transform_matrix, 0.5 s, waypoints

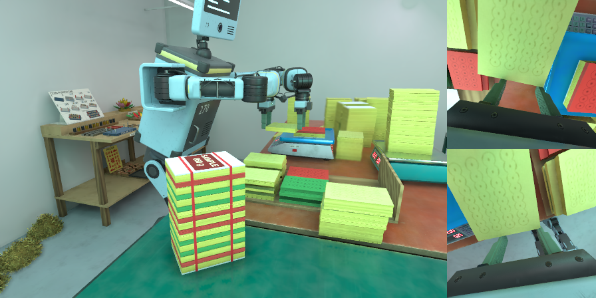R 350 139 198, -2 0 -100, -10 -100 0, 60. L 515 167 199, 3 0 -100, 10 100 0, 60. Base. Camera 662 -1199 464, -36 89 -27, 93 37 -2
right matrix: 0.995 -0.096 -0.021 0.350 -0.096 -0.995 -0.001 0.139 -0.021 0.003 -1.000 0.198; gripper: 0.060
left matrix: -0.995 0.097 0.027 0.515 0.097 0.995 -0.004 0.167 -0.027 -0.002 -1.000 0.199; gripper: 0.060
base: 0.000 0.000 0.000

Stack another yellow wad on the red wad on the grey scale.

right matrix: 0.995 -0.098 -0.013 0.353 -0.098 -0.995 0.001 0.140 -0.013 0.000 -1.000 0.199
left matrix: -0.995 0.099 0.018 0.512 0.099 0.995 -0.007 0.167 -0.018 -0.005 -1.000 0.199
base: 0.027 0.080 0.067
